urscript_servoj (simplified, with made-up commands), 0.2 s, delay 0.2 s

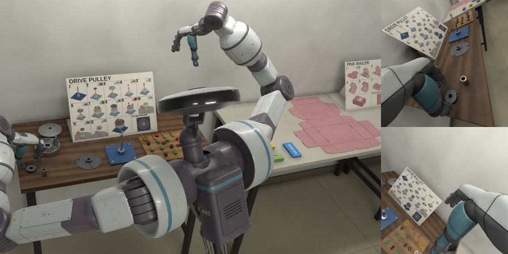R joints 112 65 -39 116 -101 107 -139, 618 -359 486, 0 0 -100, 100 0 0, 119, tips 21 -14 152, 30 130 154, 6 130 155. L joints 79 48 -43 84 92 -78 -52, 775 291 51, -1 -1 -100, -26 97 0, 56, tips 22 -20 153, 30 -96 155, 6 -96 154. Torso joints 421. Camera -622 759 1326, 58 -57 -59, -62 -77 13
right: servoj([1.9617, 1.1308, -0.6755, 2.0178, -1.7640, 1.8618, -2.4181])
right: rq_move(0)
right: set_thumb([0.021, -0.014, 0.152])
right: set_index([0.030, 0.130, 0.154])
right: set_middle([0.006, 0.130, 0.155])
left: servoj([1.3719, 0.8335, -0.7479, 1.4709, 1.6035, -1.3639, -0.9120])
left: rq_move(135)
left: set_thumb([0.022, -0.020, 0.153])
left: set_index([0.030, -0.096, 0.155])
left: set_middle([0.006, -0.096, 0.154])
set_torso([0.421])

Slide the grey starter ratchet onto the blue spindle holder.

left: servoj([1.3649, 0.8327, -0.7499, 1.4641, 1.5953, -1.3577, -0.9246])
left: set_thumb([0.022, -0.020, 0.154])
